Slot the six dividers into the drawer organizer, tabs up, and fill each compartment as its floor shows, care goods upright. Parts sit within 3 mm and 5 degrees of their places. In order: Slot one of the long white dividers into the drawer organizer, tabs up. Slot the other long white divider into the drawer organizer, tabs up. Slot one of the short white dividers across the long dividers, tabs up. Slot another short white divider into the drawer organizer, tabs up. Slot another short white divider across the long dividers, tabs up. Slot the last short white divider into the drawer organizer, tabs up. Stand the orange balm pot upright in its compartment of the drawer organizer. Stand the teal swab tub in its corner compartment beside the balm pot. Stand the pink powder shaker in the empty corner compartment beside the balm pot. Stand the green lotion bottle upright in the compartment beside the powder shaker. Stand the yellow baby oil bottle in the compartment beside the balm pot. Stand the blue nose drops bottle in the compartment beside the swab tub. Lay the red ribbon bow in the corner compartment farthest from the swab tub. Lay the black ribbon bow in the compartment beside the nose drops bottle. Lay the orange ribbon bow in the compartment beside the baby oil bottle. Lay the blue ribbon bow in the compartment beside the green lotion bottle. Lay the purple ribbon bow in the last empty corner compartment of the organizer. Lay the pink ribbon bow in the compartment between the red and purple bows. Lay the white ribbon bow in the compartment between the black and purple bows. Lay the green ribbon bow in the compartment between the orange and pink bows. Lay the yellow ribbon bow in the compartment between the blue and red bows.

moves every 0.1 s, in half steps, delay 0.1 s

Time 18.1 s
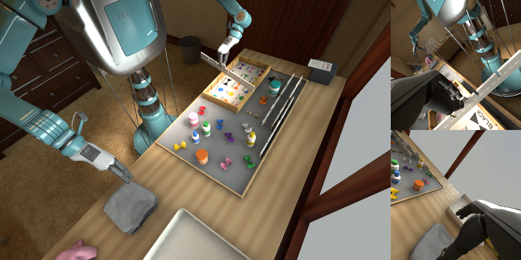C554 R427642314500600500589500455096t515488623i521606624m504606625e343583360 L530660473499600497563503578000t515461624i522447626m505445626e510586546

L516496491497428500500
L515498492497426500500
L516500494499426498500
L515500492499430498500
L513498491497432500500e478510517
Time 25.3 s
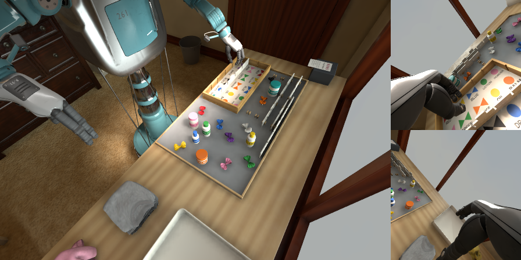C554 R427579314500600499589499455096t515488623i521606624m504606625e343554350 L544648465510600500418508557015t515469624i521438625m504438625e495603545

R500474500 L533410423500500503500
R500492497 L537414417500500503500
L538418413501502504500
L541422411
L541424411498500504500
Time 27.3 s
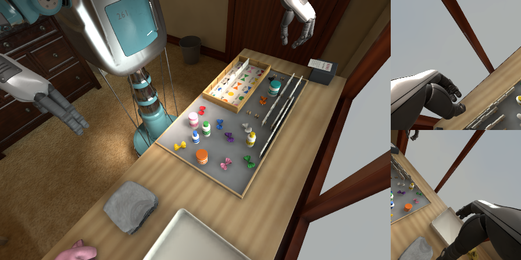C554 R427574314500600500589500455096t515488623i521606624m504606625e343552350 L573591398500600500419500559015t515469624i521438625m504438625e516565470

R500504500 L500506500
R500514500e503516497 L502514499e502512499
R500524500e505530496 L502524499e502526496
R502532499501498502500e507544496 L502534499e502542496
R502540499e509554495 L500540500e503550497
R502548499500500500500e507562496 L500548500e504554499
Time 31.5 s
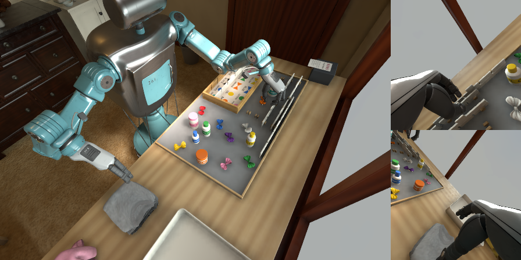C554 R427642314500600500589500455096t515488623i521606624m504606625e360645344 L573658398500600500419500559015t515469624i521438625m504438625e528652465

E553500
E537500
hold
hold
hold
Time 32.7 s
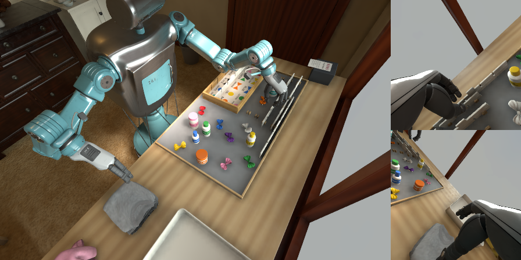C554 R427642314500600500589500455096t515488623i521606624m504606625e360645344 L577657393500600500419500559015t515469624i521438625m504438625e530645462

L544532442
L528530462500502500500
L513518482
L502508492
hold
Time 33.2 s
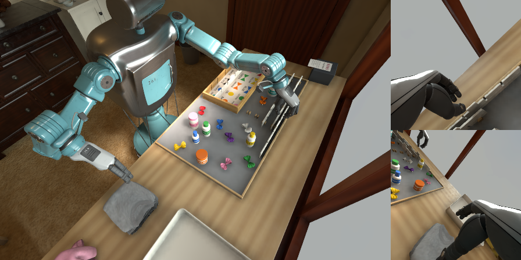C554 R427642314500600500589500455096t515488623i521606624m504606625e360645344 L585664383499600501419499559015t515469624i521438625m504438625e529638456

L500502500
hold
hold
hold
L499518498
L499538498
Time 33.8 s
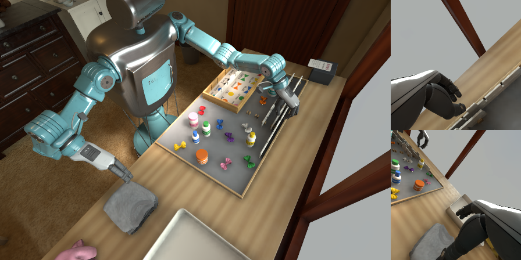C554 R427642314500600500589500455096t515488623i521606624m504606625e360645344 L585664383500600500419500559015t515469624i521438625m504438625e529638456

L498556496
L499560498
L499552498
L499536498
L500518500
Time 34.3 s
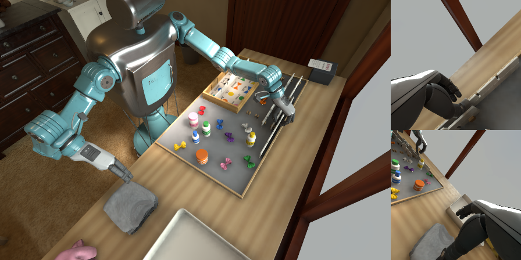C554 R427642314500600500589500455096t515488623i521606624m504606625e360645344 L584677382500600500419499559015t515469624i521438625m504438625e527644457

L500506500
hold
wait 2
Lt500495500i500504500m500504500
hold
Lt500495500i500504500m500504500
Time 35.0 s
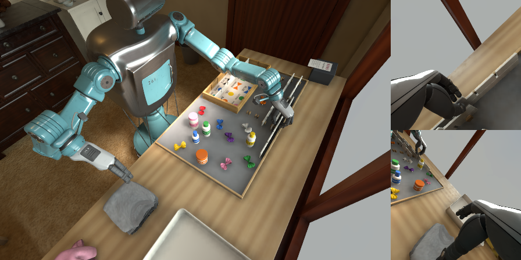C554 R427642314500600500589500455096t515488623i521606624m504606625e360645344 L584679382500600500419500559012t515466624i521440625m504440625e527645457

Lt500495500i500504500m500504500
Lt500495500i500504500m500504500
Lt500495500i500505500m500504500
Lt500499500i500502500m501500500
Lt501492497i500504498m500502499
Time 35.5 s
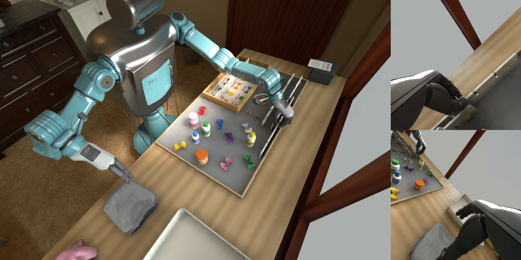C554 R427642314500600500589500455096t515488623i521606624m504606625e360645344 L584679382500600500419500559002t515462625i521445626m504445626e527645457

Lt501484493i499509496m500504497
Lt502478490i499513494m500507496
L500490500t502480492
L500470500m501507497
L500442500
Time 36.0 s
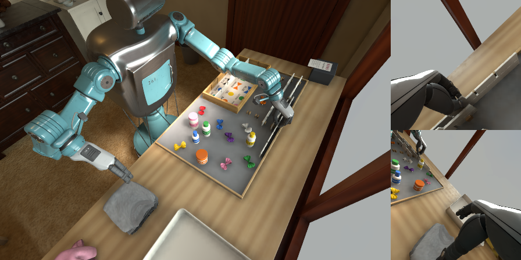C554 R427642314500600500589500455096t515488623i521606624m504606625e360645344 L584678382500600500419499559000t515460624i521445625m504445625e527644457

L500414500
L494402514
L484406538499500498500
L476430570e526522552
L468458592499498498500e534536580
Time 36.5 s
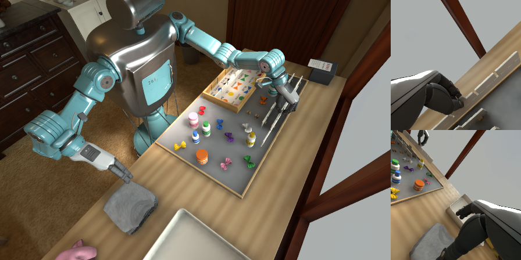C554 R427642314500600500589500455096t515488623i521606624m504606625e360645344 L582656387501600500419501559000t515460624i521445625m504445625e532640461

L461482605e530546593
L457494610502500499500
L457500610502502499500
L457504610501502497500
L459508609
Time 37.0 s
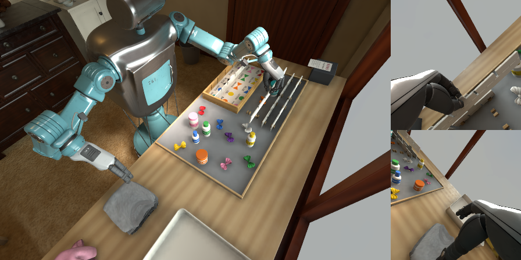C554 R427642314500600500589500455096t515488623i521606624m504606625e360645344 L572652415504600499419504559000t515460624i521445625m504445625e536653485

L459510610500498500500e501520611
L459512610500498500500e505496636
L459514610501500497500e500476652
L459520606e487466657
L459528601500500500500e467468650
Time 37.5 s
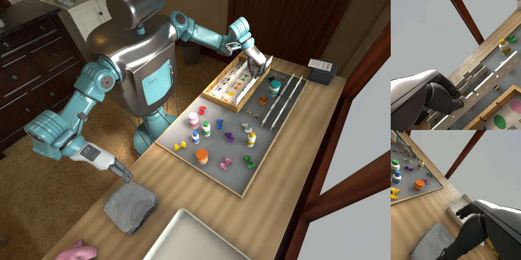C554 R427642314500600500590500455096t515488623i521606624m504606625e360645344 L562654443507600498419507559000t515460624i521445625m504445625e535652519

L465530582
L477532554
L489526526
L499514510
hold
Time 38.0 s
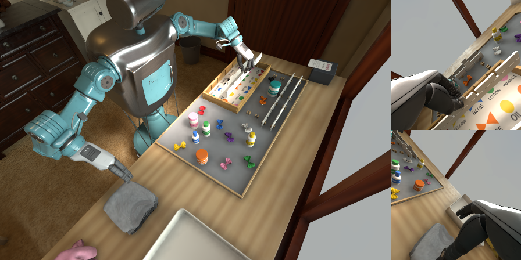C554 R427642314500600500589500455096t515488623i521606624m504606625e360645344 L555662458507600498419507559000t515460624i521445625m504445625e527649538

hold
L500500500
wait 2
L498506501504500498500
L496512500505500497500
L496516500505500497500
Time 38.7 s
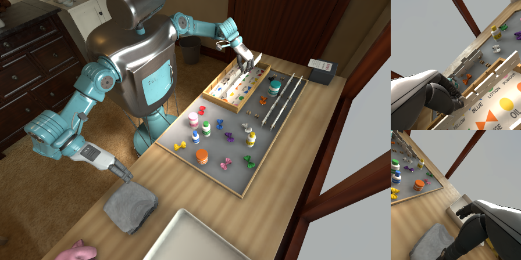C554 R427642314500600500589500455096t515488623i521606624m504606625e360645344 L555663458508600500419506559000t515460624i521445625m504445625e527650538

L498516501
L498510501502500499500
hold
hold
hold
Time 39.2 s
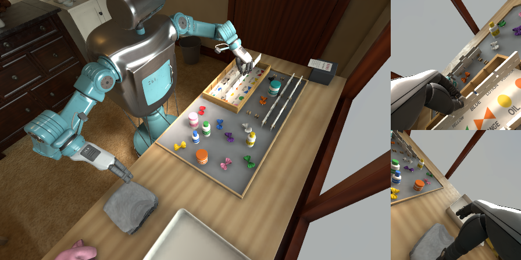C554 R427642314500600500589500455096t515488623i521606624m504606625e360645344 L555665459509600501419506559000t515460624i521445625m504445625e526650538

hold
L502502499
L504504498501500502500
L502508499
L500508500
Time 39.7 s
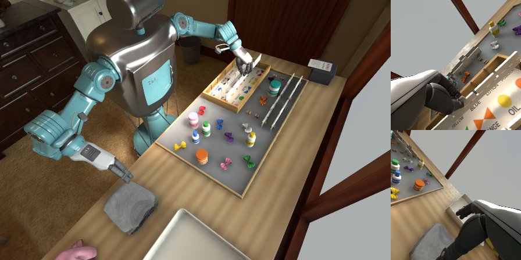C554 R427642314500600500589500455096t515488623i521606624m504606625e360645344 L555666458508600502419505559000t515460624i521445625m504445625e526650538

L502506499
L504504498
L498502501
L493502504
Lt503481492
